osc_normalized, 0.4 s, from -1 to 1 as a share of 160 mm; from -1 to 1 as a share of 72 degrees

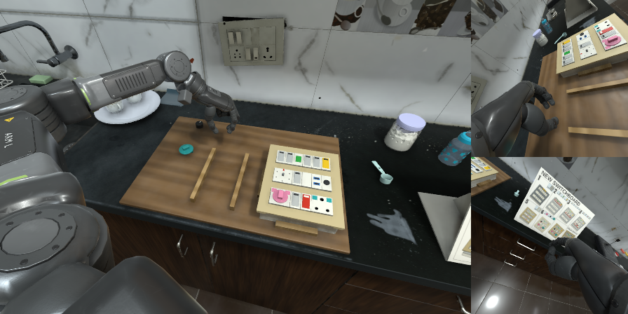R 320 -458 222, 0 0 -100, 96 27 0, 0, tips 33 78 95, 28 110 121, 5 40 64, -10 38 59, -22 38 55. L 466 419 109, 0 -2 -100, -76 64 -1, 25, tips 15 -27 124, 24 -67 125, 6 -67 125, -10 -40 66, -21 -39 59. Base. Head 38 44. Camera 68 50 541, 54 44 -72, 61 -79 -2

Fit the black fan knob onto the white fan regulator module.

[0.000, 0.002, 0.001, 0.000, 0.000, 0.000, 1.00, 0.000, 0.000, 0.000, 0.000, 0.000, 0.000, 0.000, 0.000, 0.000, 0.000, 0.000, 0.000, 0.000, 0.000, 0.000, 0.191, 0.600, -0.069, 0.006, 0.002, 0.183, 0.48, 0.000, 0.000, 0.000, 0.000, 0.000, 0.000, 0.000, 0.000, 0.000, 0.000, 0.000, 0.000, 0.000, 0.000, 0.000, 0.000, 0.000, 0.000, 0.000, 0.000]
